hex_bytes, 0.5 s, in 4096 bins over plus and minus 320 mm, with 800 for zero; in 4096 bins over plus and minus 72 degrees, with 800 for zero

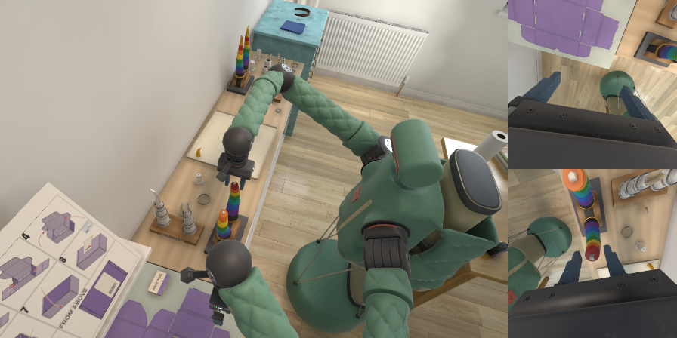R 15 809 595, 0 100 0, -96 0 28, 42. L 7 753 213, 0 100 0, 23 0 97, 110. Base. Camera 1102, 8 77 63, 100 -10 0

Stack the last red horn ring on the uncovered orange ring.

66783280480080080095D7FF8017FF800800800000800800800
